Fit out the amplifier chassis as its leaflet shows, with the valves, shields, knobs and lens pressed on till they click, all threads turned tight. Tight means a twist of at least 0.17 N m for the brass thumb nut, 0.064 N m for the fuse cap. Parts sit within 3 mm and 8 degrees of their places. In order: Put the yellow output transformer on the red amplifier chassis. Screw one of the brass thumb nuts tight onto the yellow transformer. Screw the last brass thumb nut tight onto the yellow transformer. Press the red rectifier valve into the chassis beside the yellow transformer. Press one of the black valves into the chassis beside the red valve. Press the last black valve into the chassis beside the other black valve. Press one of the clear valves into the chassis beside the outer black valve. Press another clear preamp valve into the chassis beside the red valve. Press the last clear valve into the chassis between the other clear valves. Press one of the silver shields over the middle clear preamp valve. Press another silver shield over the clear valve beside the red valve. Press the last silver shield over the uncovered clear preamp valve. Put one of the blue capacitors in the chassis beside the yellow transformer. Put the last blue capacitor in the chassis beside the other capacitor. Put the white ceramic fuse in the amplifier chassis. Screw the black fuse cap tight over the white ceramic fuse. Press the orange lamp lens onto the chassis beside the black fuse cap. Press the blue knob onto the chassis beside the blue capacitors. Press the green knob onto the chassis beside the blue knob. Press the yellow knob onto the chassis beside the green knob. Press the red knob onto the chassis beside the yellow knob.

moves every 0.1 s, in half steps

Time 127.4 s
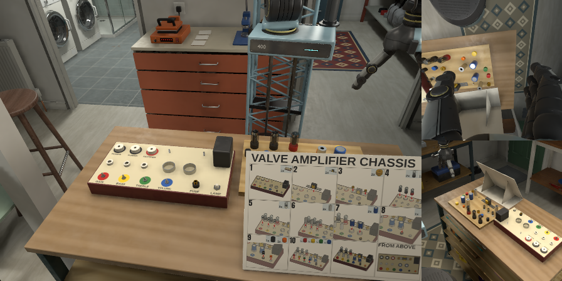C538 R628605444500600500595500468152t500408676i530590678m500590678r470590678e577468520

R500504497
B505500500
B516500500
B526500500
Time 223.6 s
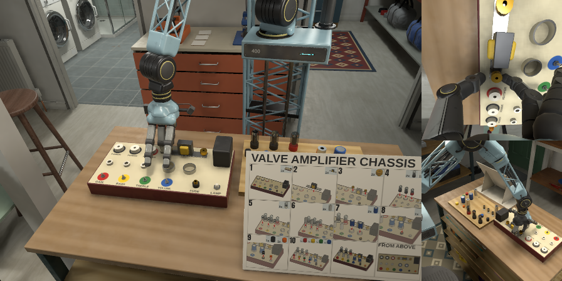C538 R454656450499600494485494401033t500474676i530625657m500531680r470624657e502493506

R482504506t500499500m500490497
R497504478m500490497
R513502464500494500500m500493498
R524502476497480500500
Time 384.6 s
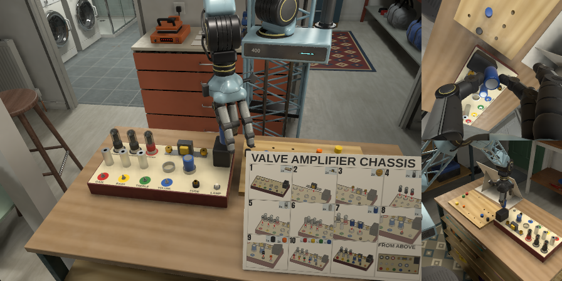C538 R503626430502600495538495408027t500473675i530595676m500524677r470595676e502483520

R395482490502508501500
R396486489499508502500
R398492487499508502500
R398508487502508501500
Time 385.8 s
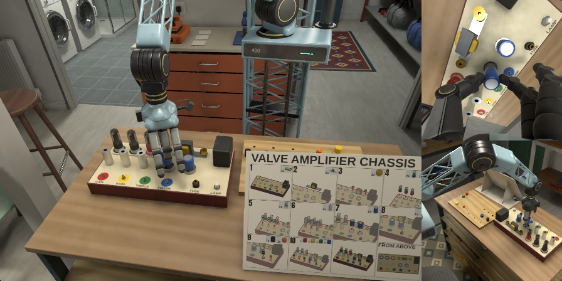C538 R458643426501600496528496404027t500473675i530595676m500524677r470595676e481504517

R504512498
hold
R503504500
hold
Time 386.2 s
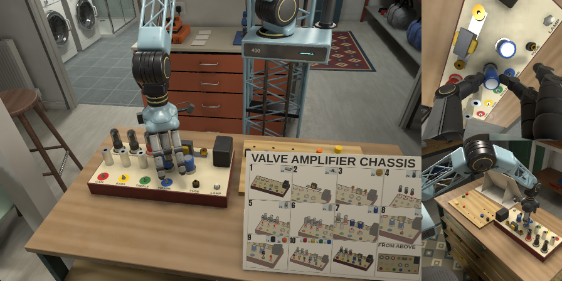C538 R458645426501600496528495404027t500473675i530595676m500524677r470595676e481504516

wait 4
R503500500
R504500501
hold
hold
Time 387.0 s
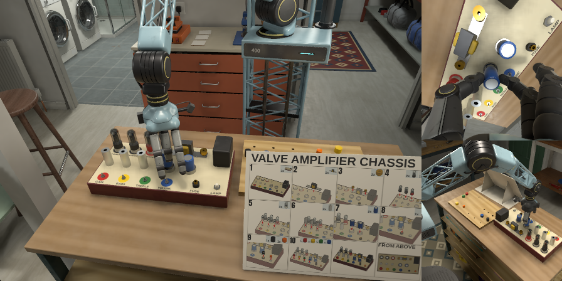C538 R459645426501600496528495404027t500473675i530595676m500524677r470595676e482504516

R503502500
hold
R504502501
R504506501498500499500
R506510502497500500500
R504514501
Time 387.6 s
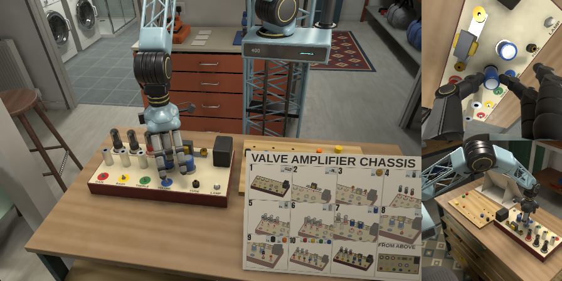C538 R459646427501600494528494404027t500473675i530595676m500524677r470595676e481504517

R504512498
R501512498
R503514500
R503518500e473524512
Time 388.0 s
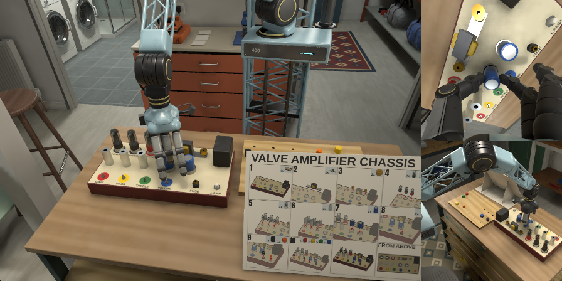C538 R459647426501600494528494404027t500474675i530595676m500524677r470595676e481504516

R503502500e482510513
hold
hold
hold
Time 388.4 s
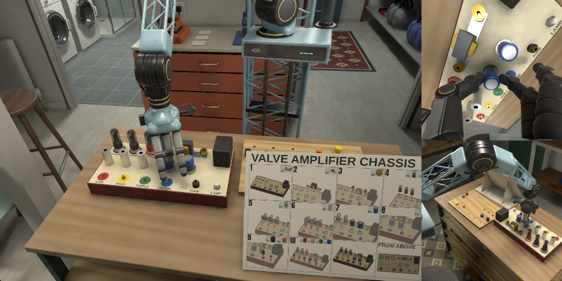C538 R459647426501600494528494404027t500473675i530595676m500524677r470595676e481504516

hold
hold
R504496498
R504492498
R503490500
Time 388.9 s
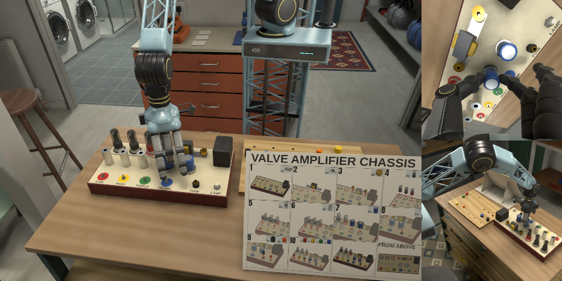C538 R459646426501600494528494404027t500473675i530595676m500524677r470595676e482504516

R503492500
hold
R501500498
hold
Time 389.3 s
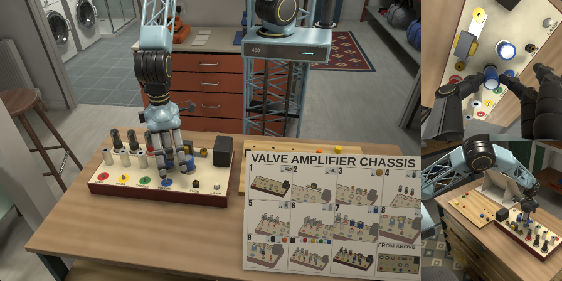C538 R459645426501600494528494404027t500473675i530595676m500524677r470595676e482503517

hold
hold
R501504498
R501508498502500501500
R500512497
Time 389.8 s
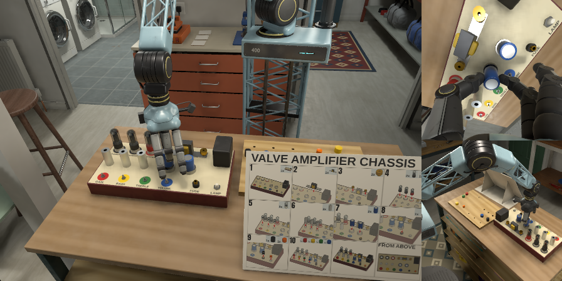C538 R459645426501600495528495404027t500473675i530595676m500524677r470595676e482503516

R501514498
R503514500
R503512500
R503512500
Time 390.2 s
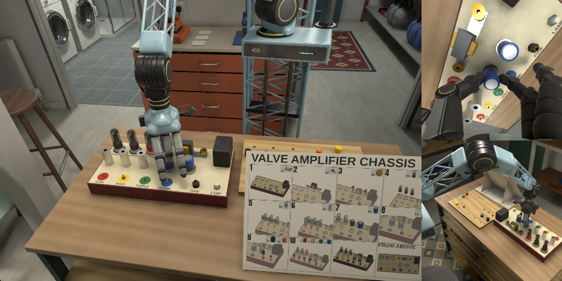C538 R459648426500600495528495404027t500473675i530595676m500524677r470595676e481505515

R503512500
R503514500
R501514498
R501512498
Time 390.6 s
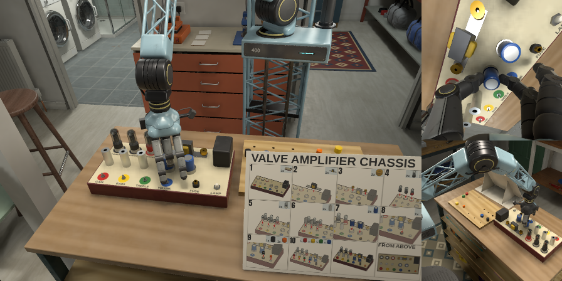C538 R459650426500600495528495404027t500473675i530595676m500524677r470595676e481506514

hold
hold
R502504501t500510497m500485495
R502502501t500501500m500498500
R501500498t500499500m500501500
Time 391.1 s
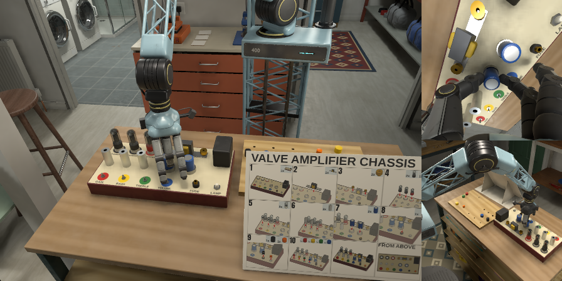C538 R459650426500600495528495404030t500472676i530595676m500525678r470595676e481506514

R501500498
Rt500499500
R503498500m500500499
R503484500t500496500m500504500
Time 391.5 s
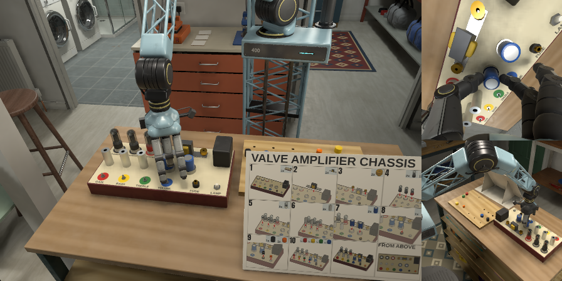C538 R459649426500600495528495404032t500471676i530595676m500526677r470595676e481506515

R503464500t500492500i500515492m500508500r500515492
R503438500i500520489r500519489
R504416498t500496500i500519488r500518489
R516406502500504500500t500499500i500515489r500516489e511462544
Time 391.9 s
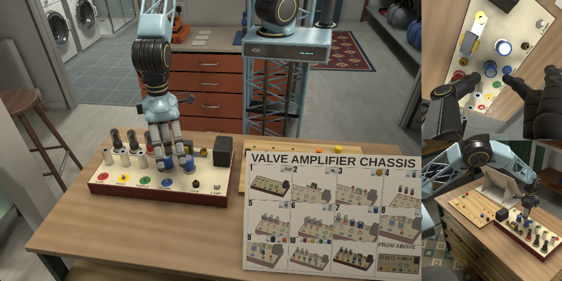C538 R459635426500600495528495404047t500464676i530614665m500534677r470614665e484499519

R534412509500512500500i500511491m500500501r500512491e519456543
R566446520501522498500e531454532
R596484528501528498500i500504497r500503497e540456517
R607514532503532500500i500502498e543462507
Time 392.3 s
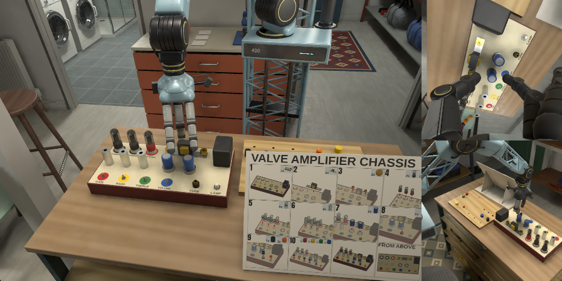C538 R474625431500600495511495401047t500464676i530625657m500534678r470622659e495487523

R606524534500534500500r500502498e543468501
R606528534500534500500r500505496e541472497
R606528531501534498500
R608526528501532498500i500503497r500502498
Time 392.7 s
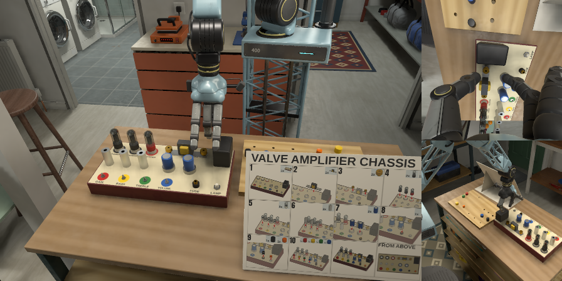C538 R496631438498600495486495401046t500464676i530619662m500534678r470625657e508479520

R608528522500532500500i500503497
R610528516500534500500i500503497
R610530506501534498500i500503497
R608530496501532498500i500503497e532502472
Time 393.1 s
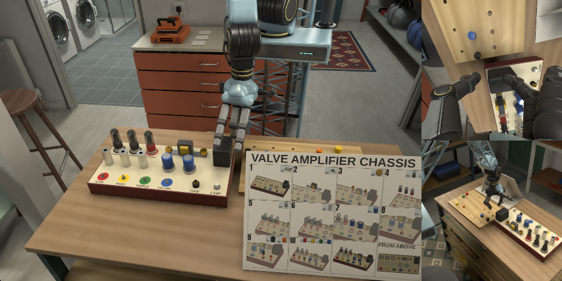C538 R519636441497600495462495408046t500464676i530617664m500534678r470625657e523475513

R606530490500530500500e529506470
R603530480500530500500i500505496
R599530472500530500500i500506495
R596528464500530500500i500505496
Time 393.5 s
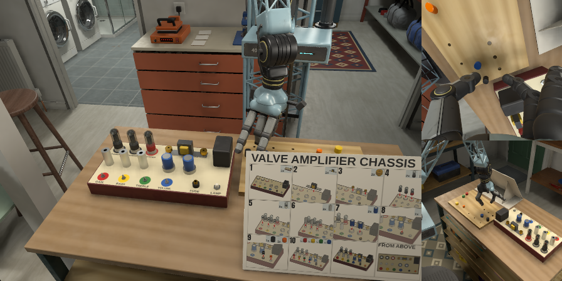C538 R540642436496600496442495418046t500464676i530618663m500534678r470625657e535477503

R595526458498532499500i500505496
R595528448498532499500i500505496
R593530441500532500500i500505496
R592528436500532500500e541530456
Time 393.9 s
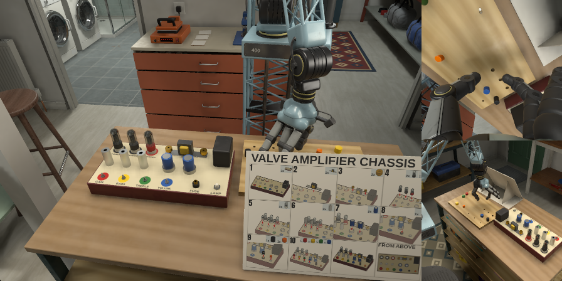C538 R559647425496600497424495435046t500464676i530623658m500534678r470625657e549483491

R591526437499532502500e540530460
R590528436497532500500i500502498
R591530434497534500500
R583530441498530499500
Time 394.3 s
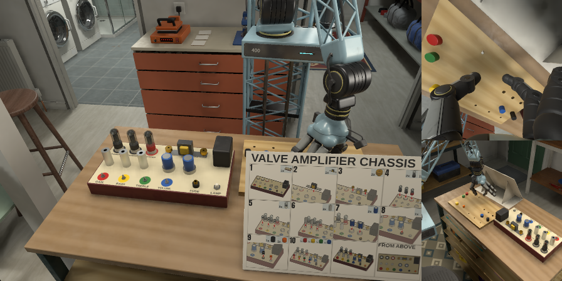C538 R578653412495600498411494455046t500464676i530623659m500534678r470625657e563492480

R570532451500524500500
R545534467499516502500
R518536484
R499528494
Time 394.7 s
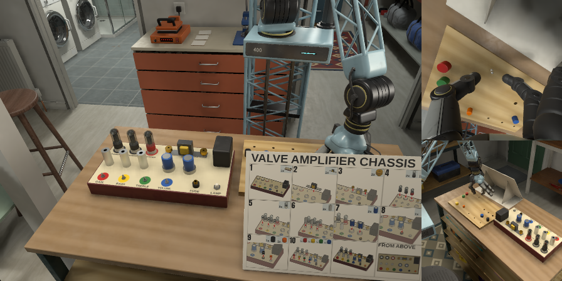C538 R587659407494600499407493464046t500464676i530623659m500534678r470625657e571500473

R492516497
R491508495
R491506495500500497500
R491506495
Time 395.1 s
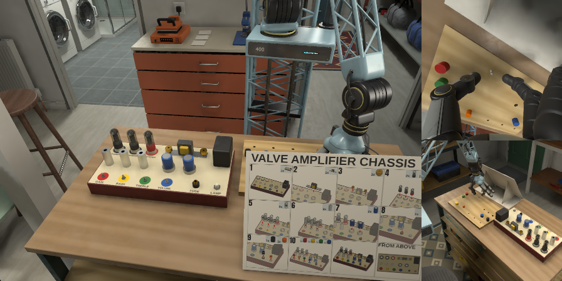C538 R586660406495600498407494464046t500464676i530623659m500534678r470625657e569501472

hold
hold
hold
hold
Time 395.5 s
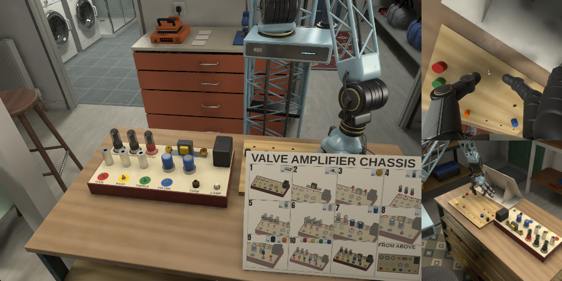C538 R585660406495600498407495464046t500464676i530623659m500534678r470625657e569501472

hold
hold
R511504499
R511504499
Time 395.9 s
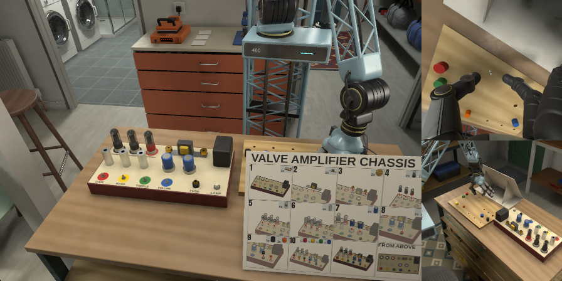C538 R586660406495600498407495464046t500464676i530623659m500534678r470625657e571500472

hold
hold
hold
hold
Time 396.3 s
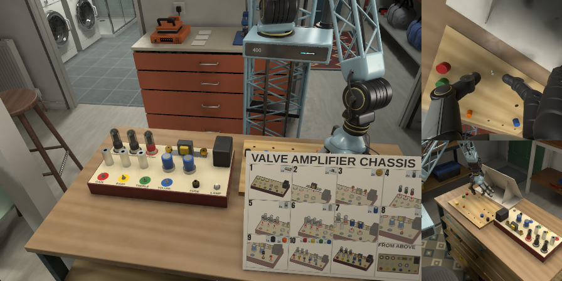C538 R587660406494600498407494464046t500464676i530623659m500534678r470625657e572500472

R498518496t500503500i500502498m500496500
R495530496t500505500m500494500
R494532495m500494500
R492524494t500505500m500494500
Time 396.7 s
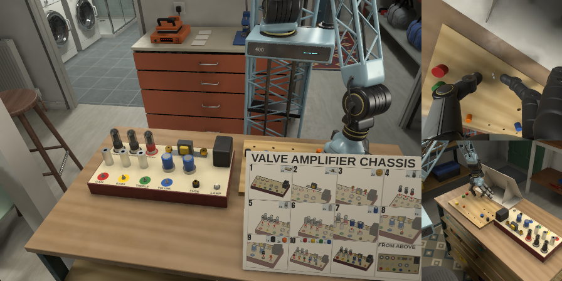C538 R587664406494600498407494464036t500468676i530622659m500528678r470625657e571503470

R494516495t500505500m500494500
Rt500505500m500494500
R497506498t500505500m500494500
Rt500505500m500494500
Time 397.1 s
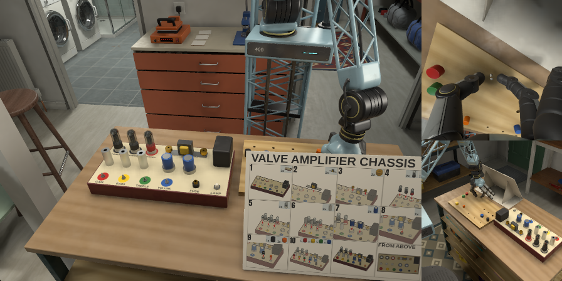C538 R586666406495600498407495464024t500474676i530622659m500521678r470625657e570504469

R504502498502500501500t500505500m500494500
Rt500505500m500494499
R507504498t500505500m500494499
Rt500505500m500495500
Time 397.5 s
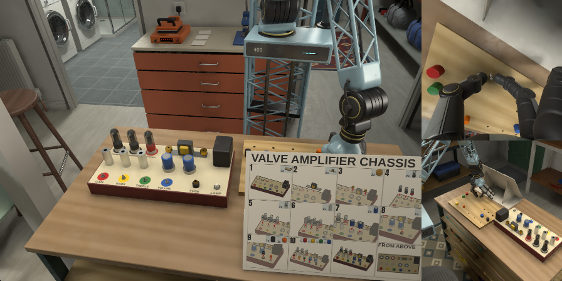C538 R586665406495600498407495464011t500479676i530622659m500513678r470625657e571504469

Rt500504500m500495500
Rt500504500m500496500
Rt500504500m500495500
Rt500504500m500500499
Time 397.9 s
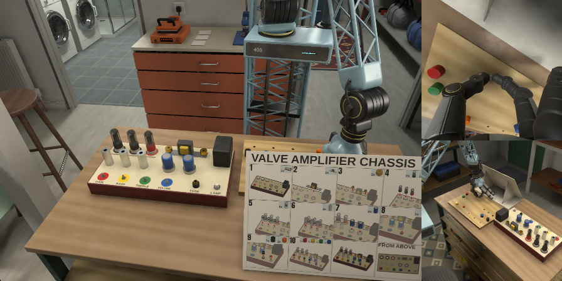C538 R586665406494600498407494464004t500483676i530622659m500511679r470625657e572504469

Rt500501500m500497499
Rt500504498i500501499m500491496r500496503
Rt500507497i500496503m500485494r500493506
Rt500508497i500493506m500483493r500493506
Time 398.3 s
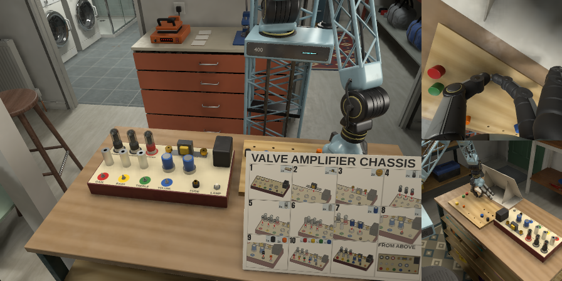C538 R586665406494600498407494464002t500485675i530617663m500510678r470620661e571504469

Rt500508497i500492506r500492506
Ri500494504r500492506
R500502497i500495503r500492506
R501490498i500494504r500492505
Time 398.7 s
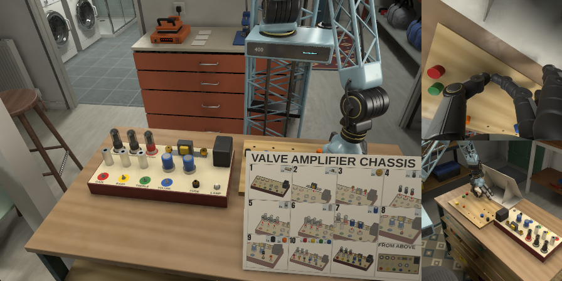C538 R586665406494600498407494464001t500485676i530609669m500509678r470611668e571504469

R501478498i500493504r500492505
R496464499i500494504r500492505e483460530
R489456501500498500500i500496502r500492505
R463450511500494500500i500497502r500494503
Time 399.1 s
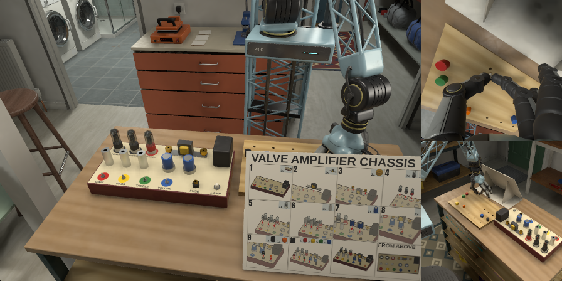C538 R585656407494600498407494463001t500485676i530602673m500509678r470601674e568499473

R435450520500490500500
R411462529501488498500
R398476531503486500500r500498501
R394486533503486500500i500501499r500497501
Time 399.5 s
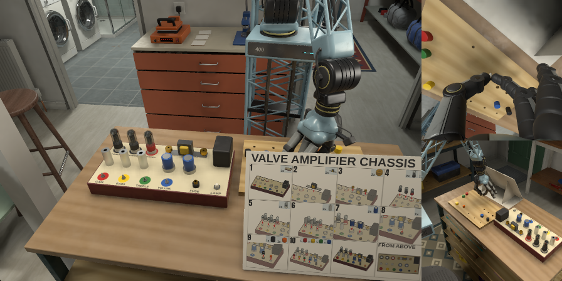C538 R566648414495600497411494454001t500485676i530601674m500509678r470597675e556491481

R397488533502486501500e434464547
R398488531502486501500
R402486524502484501500i500498501r500499500
R404484515502484501500
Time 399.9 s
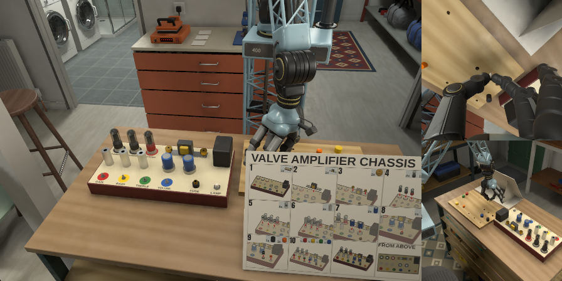C538 R542646420496600497417495445001t500485676i530601674m500509678r470595676e543486489

R406484509502486501500
R406482499500486503500
R396486489499486502500
R389490478500486500500e408514529
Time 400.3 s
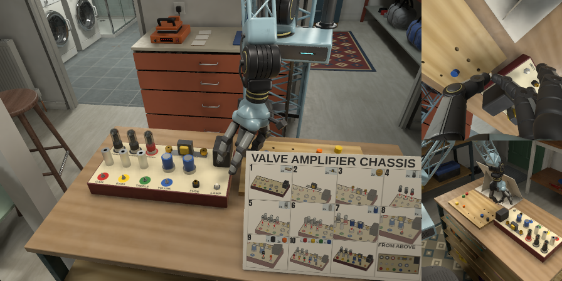C538 R521641420495600496423494436001t500485676i530600674m500509678r470594676e531485495

R391490470500486500500e407520523
R393490464502486501500e415526519
R400490461502484501500e422530514
R404490457500484500500
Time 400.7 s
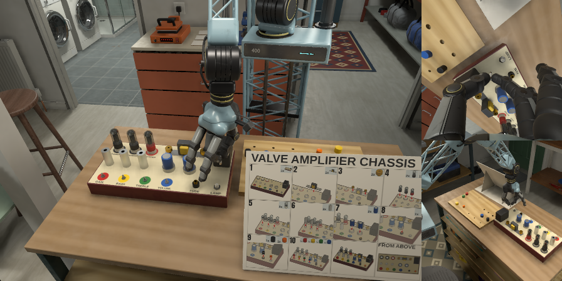C538 R498638412496600496431495428001t500485676i530600674m500509678r470594676e517490497

R403498458500486500500
R415520465499488502500
R439538474499492502500
R468540485499496502500
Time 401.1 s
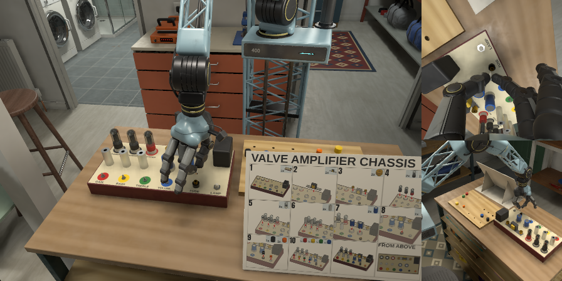C538 R481643406496600496437495423001t500485675i530600674m500509678r470594676e506499495

R489530494499498502500
R501520498
R503514500
hold
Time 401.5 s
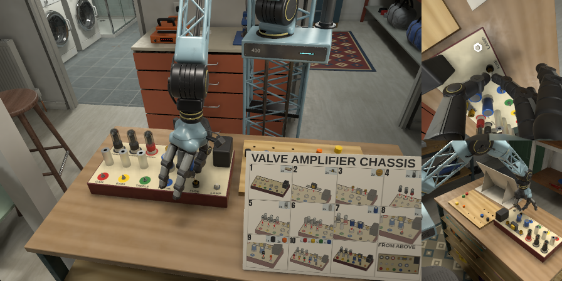C538 R481646406496600496437494422001t500485675i530600674m500509678r470594676e505502493

R501504498
hold
hold
hold
hold
